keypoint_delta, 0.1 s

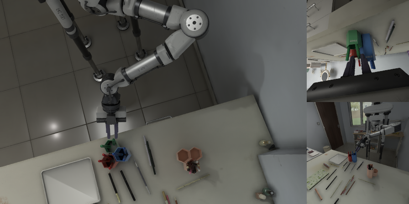R -174 1143 88, -3 63 -77, 99 10 4, 18. Camera 1258, -1 98 19, 100 1 0

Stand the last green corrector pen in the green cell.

R500468511500500500500500500
